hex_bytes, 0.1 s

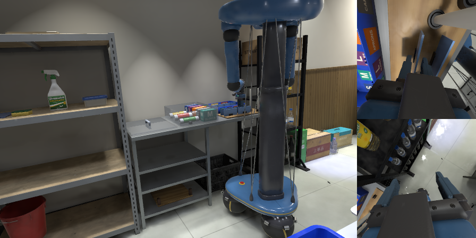R 1003 180 2024, 18 91 38, 90 0 -43, 94. L 554 375 1970, 0 100 0, 37 0 -93, 26. Base. Camera 1234, -2 22 98, 100 7 0

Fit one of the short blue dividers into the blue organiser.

800800800800800800000800800800800800800FF2800800800
